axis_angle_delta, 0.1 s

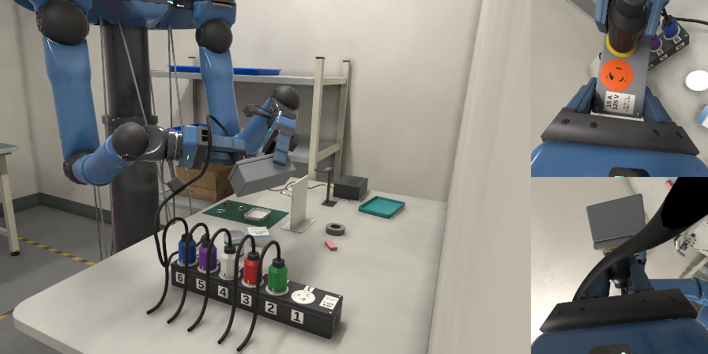R 511 32 292, 35 93 -12, -69 16 -71, 37. L 551 104 252, 53 -56 -64, -70 14 -70, 74. Base. Camera 1217 -420 471, -77 58 -27, 60 80 4

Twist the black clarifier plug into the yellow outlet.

right position: 0.1 0.0 0.1; rotation: 0.82 -0.17 -0.54 1.8; gripper: 2.7
left position: -0.1 -0.1 0.1; rotation: -0.99 0.14 0.00 1.5; gripper: 6.4
base: 0.0 0.0 0.0
